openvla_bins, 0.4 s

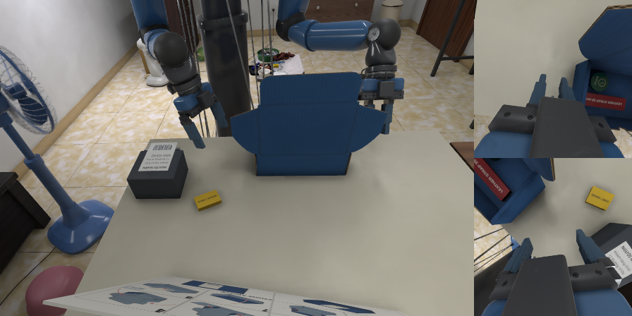R -69 -67 725, 36 79 50, -56 61 -57, 89. L 353 -72 690, 2 98 17, -99 1 10, 28. Base. Camera 1323, -8 -75 -65

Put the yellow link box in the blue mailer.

118 183 84 144 172 186 243 128 128 128 128 128 128 77 128 128 128
